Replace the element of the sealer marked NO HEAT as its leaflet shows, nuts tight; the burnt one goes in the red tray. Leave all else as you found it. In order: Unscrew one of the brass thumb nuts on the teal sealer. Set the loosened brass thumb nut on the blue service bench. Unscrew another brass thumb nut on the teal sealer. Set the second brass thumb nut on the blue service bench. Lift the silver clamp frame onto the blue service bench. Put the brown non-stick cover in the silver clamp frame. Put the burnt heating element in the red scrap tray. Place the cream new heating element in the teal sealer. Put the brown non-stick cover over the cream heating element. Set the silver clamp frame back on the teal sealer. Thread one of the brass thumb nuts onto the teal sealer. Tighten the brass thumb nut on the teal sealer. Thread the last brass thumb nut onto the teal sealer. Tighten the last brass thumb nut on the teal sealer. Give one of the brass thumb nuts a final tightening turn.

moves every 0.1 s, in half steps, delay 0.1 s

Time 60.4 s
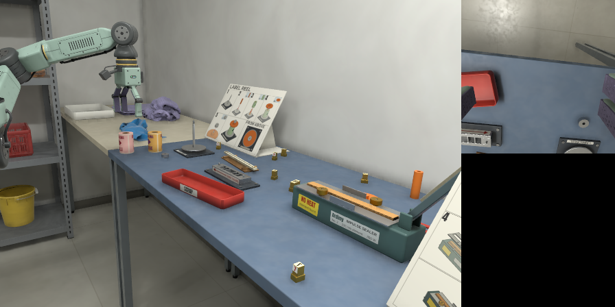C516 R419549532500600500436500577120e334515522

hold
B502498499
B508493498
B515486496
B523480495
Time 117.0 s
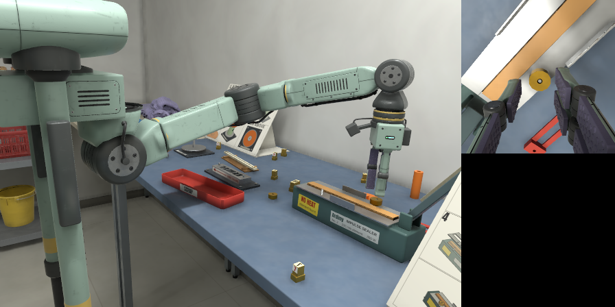C516 R586574439500600500524500597036e510533484

R499526502500500500480
R500516500500500500500
R500506500
hold
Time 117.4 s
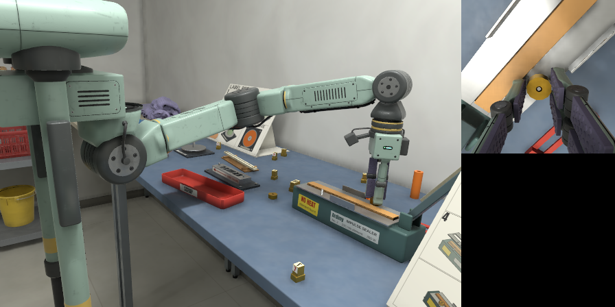C516 R586577440500600500524500597025e510535485

hold
hold
hold
hold
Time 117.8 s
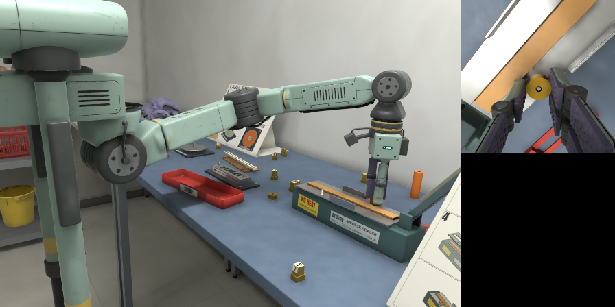C516 R586577440500600500524500597024e510535485

R498502499500452500500
R498502499500406500500
R498502499499386502500
R498502499499386502500
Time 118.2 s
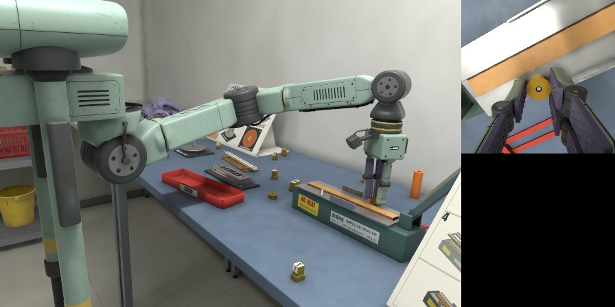C516 R586577440501600500469500595024e509533485

R498502499499384502500
R498502499499384502500
R498502499499384502500
R498502499497384501500
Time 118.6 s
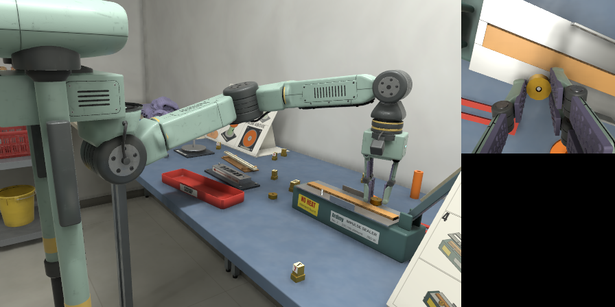C516 R586577440500600500408500538024e509531484

R497502498497384501500
R497502498500384500500
R497502498500386500500
R497502498499386502500
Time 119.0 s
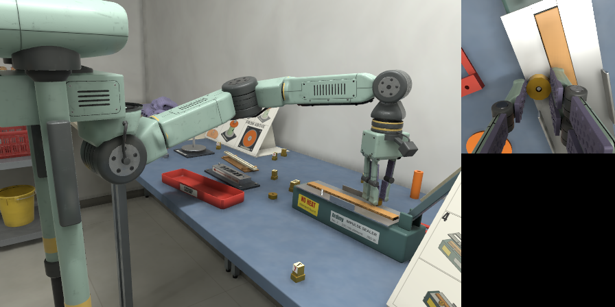C516 R586577440501600500411501455024e508527484

R497502498499386502500
R497502498499386502500
R497500498497384501500
R498500496497386501500
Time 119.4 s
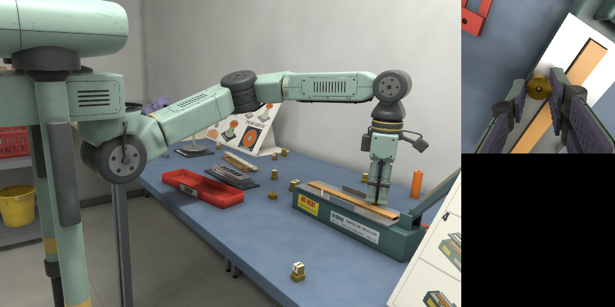C516 R586577440501600500475501403024e507524483

R498502496497384501500e498496499
R498502496497386501500e502504501
R498502496497382501500
R498502496497386501500e500500500
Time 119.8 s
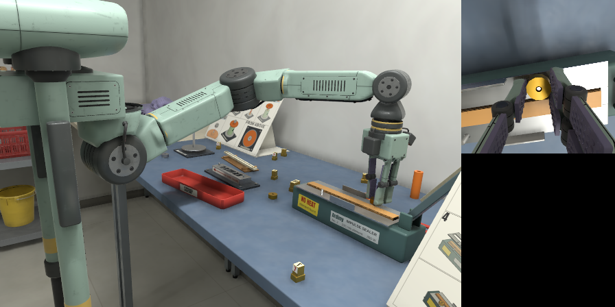C516 R586577440501600501558500418024e506522483

R498500496497384501500e500508504
R498500496497384501500
R498500496498384499500e501504503
R499502497498384499500
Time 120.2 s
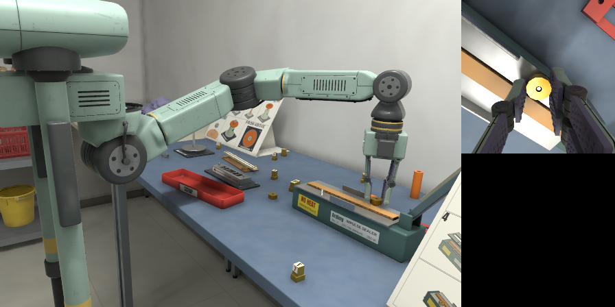C516 R586577440500600501600500501024e507523483

R499500497498384499500e501496498
R499500497498392499500
R499500497498434499500
R499502497500476500500
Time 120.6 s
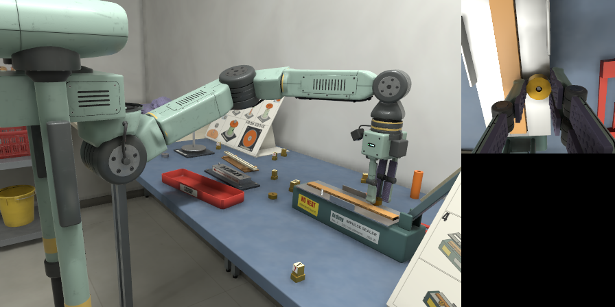C516 R586577440500600500582500558024e506521482

hold
hold
R499502497500500500510
R499502497500500500509
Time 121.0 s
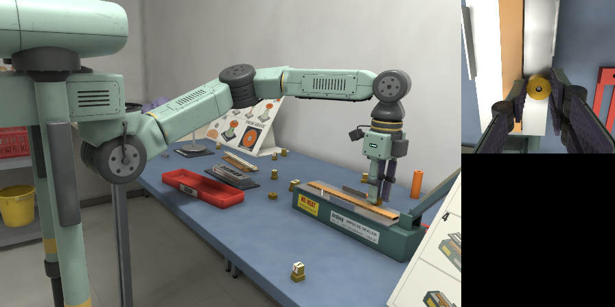C516 R586577440500600500580500560026e506521482

hold
hold
R501498503500508500500
R502498501500548500500
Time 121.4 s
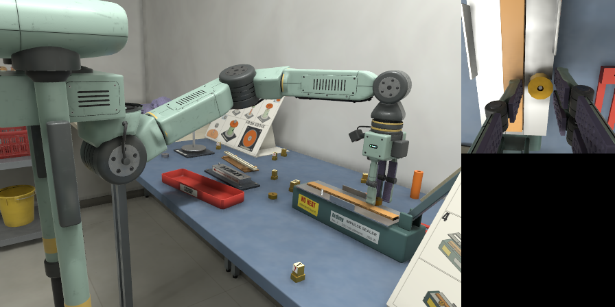C516 R586577439500600500582500558033e506521482

R500500500500592500500
R500500500500610500500
R500500500500614500500
R500500500500616500500
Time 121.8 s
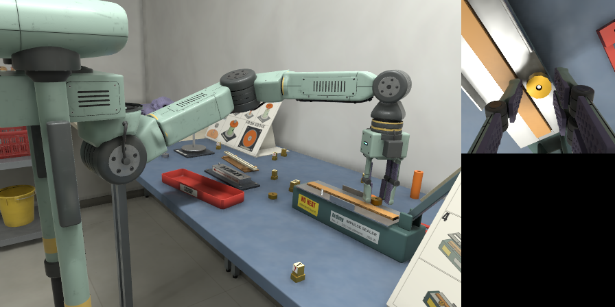C516 R586577439500600500599500486033e507525483

R500500500500616500500
R500502500500614500500
R500500500500612500500
R500500500500614500500
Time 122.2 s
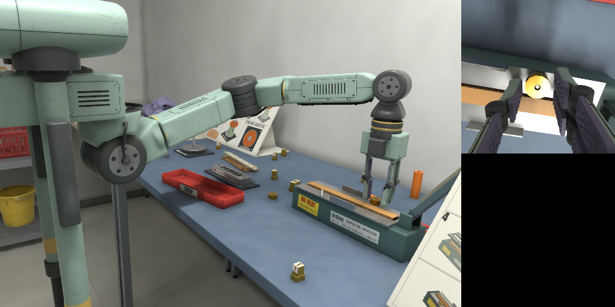C516 R586577439500600500554500416033e508529484

R500500500501616498500
R500500500501614498500
R500500500500614500500
R500500500500614500500
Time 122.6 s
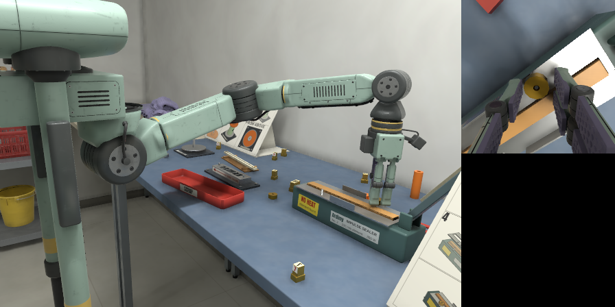C516 R586577440500600500471500404033e509531485

R500502500500616500500
R500500500500614500500
R500500500501614498500
R500500500501616498500
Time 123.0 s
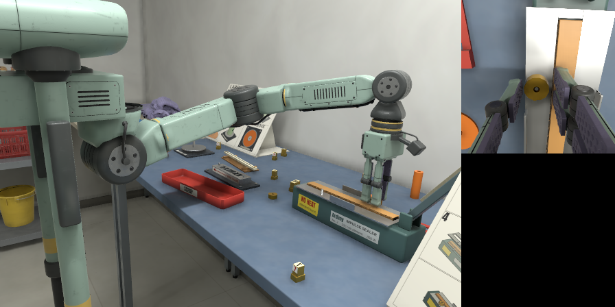C516 R586577439500600500408500460033e509534485

R500500500500614500500
R500500500502614501500
R500502500500616500500
R500500500500616500500e497492501
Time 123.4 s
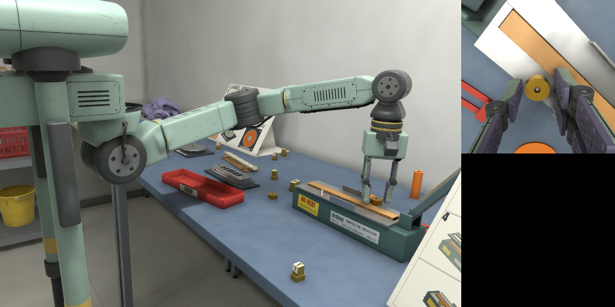C516 R586577440500600499415500553033e510536485

R500500500501612498500
R500498500501616498500
R500502500500616500500
R500500500500612500500
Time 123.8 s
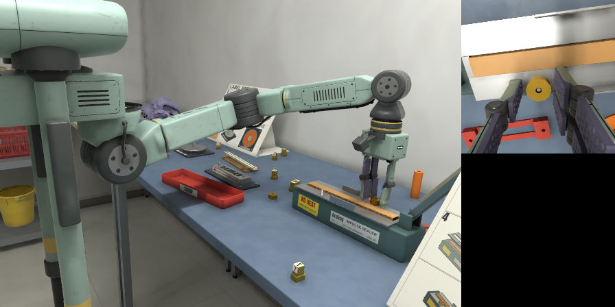C516 R586577440501600500475501597033e510536485

R500500500500608500483
R500500500502568501500
R500500500502526501500
R501500498500508500500
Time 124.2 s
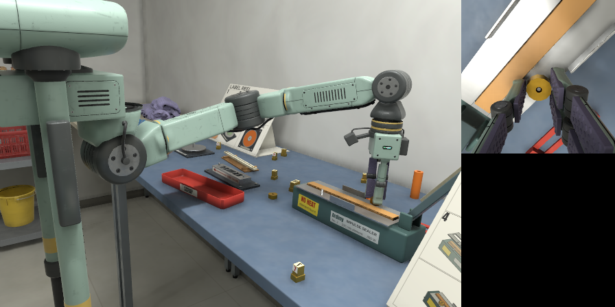C516 R586577440500600500527500596025e510537485

R501500498500494500500
R501500498500452500500
R501500498500408500500
R500500500500388500500
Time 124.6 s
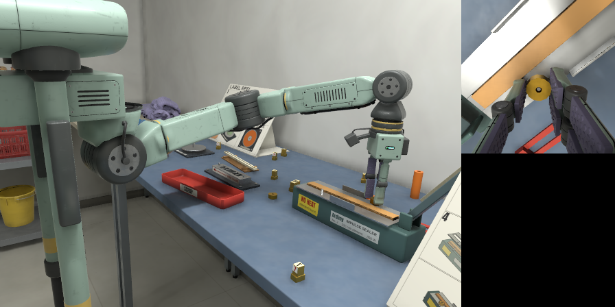C516 R586577440500600500493500600024e510536485

R500500500500384500500
R498500499500384500490
R498500499500384500500
R498500499500384500500
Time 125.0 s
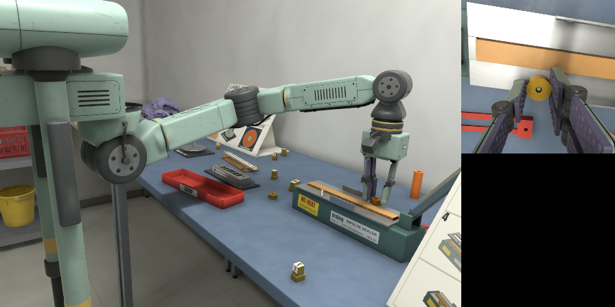C516 R586577440500600500419500559024e510533485

R498500499500384500500
R498500499500382500500
R498500499498386499500
R496500500498384499500
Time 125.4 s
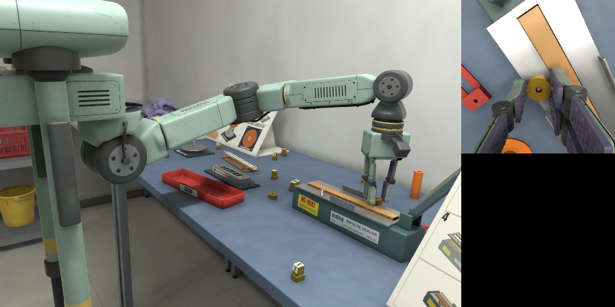C516 R586577440500600500403500476024e509531484

R497500498500384500500
R497500498499384502500
R497500498499386502500
R497500498499382502500
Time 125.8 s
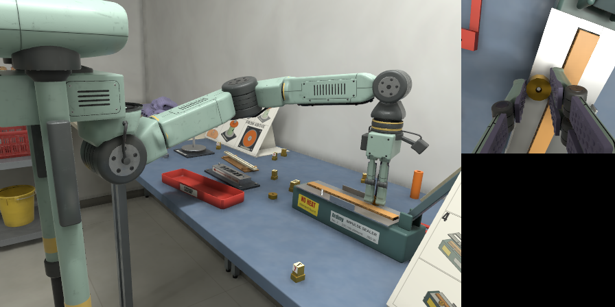C516 R586577440501600500457501410024e508527484

R497500498499384502500
R497500498497384501500
R496500495497386501500
R498500496497386501500
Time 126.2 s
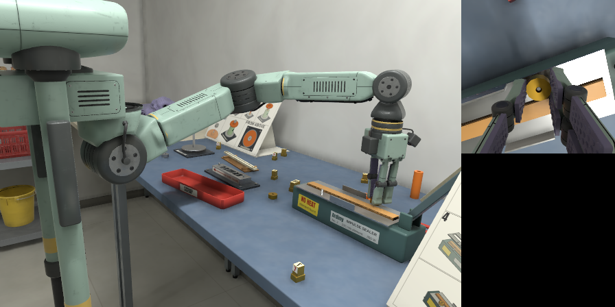C516 R586577440501600500541500409024e507523483

R498500496497384501500e498496499
R498500496497384501500e501506503
R498500496497384501500
R499500494498386499500e499502502
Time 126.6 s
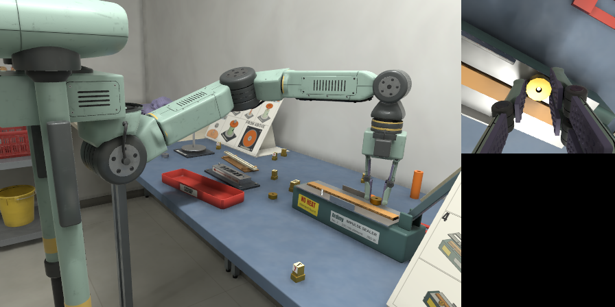C516 R586577440500600500596500473024e506522483

R499500494498384499500e501506503
R500500496498384499500
R499500497498390499500
R499500497498434499500
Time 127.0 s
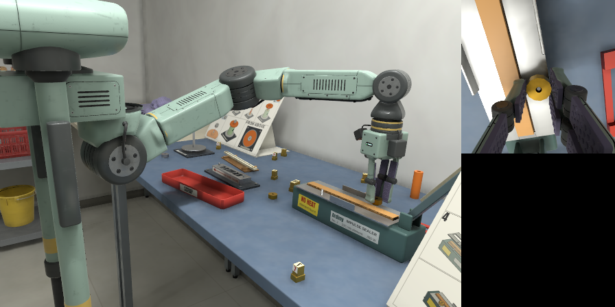C516 R586577440500600500583500555024e506521482

R499500497500476500500
hold
hold
R499500497498502499510
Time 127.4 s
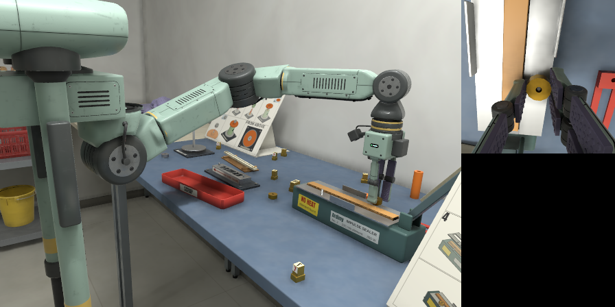C516 R586577440500600500577500564024e506520482

R499500497498502499509
R501500498500502500500
hold
R500500500500508500500
